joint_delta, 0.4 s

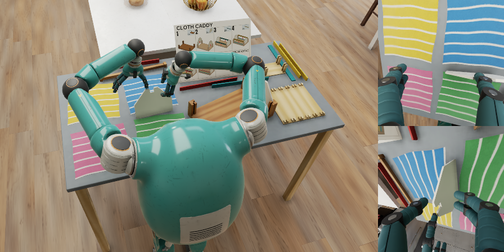R joints 86 48 -63 111 76 -78 -95, 468 -28 1023, 33 27 -91, -95 10 -31, 50, tips 0 -34 145, 12 33 146, -12 33 146. L joints 93 43 -66 89 85 -103 156, 500 122 1030, 9 16 -98, 4 -99 -16, 126, tips 0 75 145, 12 -74 147, -12 -74 147. Torso joints 488. Base. Camera -614 235 2090, 60 -22 -77, -29 -96 5

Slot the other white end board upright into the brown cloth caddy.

R510470527364646470372501t500500500i500500500m500500500 L500498496500498497499500t500496501 B500500500
